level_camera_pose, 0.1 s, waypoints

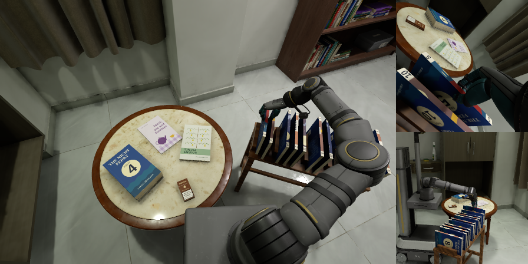R 292 610 528, -3 100 1, -95 -3 31, 6, tips 13 29 104, 20 47 105, 5 47 105. Base. Camera 1234, 0 80 60, 100 0 0
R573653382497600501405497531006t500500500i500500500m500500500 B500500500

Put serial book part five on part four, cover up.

R573633382500600500405500531000t502522492i498491496m500489494
